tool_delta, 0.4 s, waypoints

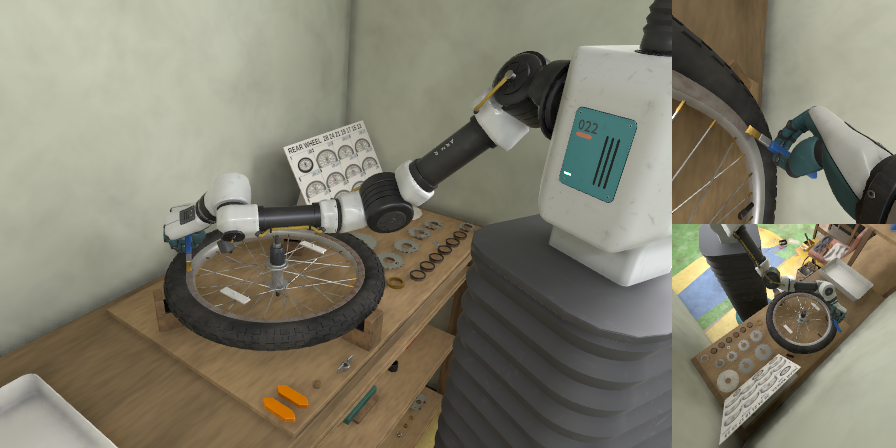R -319 547 952, -14 80 59, -97 0 -24, 8, tips 16 33 124, 24 57 126, 6 57 125, -10 43 56, -22 42 51. Base. Camera 1477, 2 45 89, 100 -4 0

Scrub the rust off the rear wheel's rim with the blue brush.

R548508464479501472492t503523491i497487495m499491495r500500500l501499501 B500500500
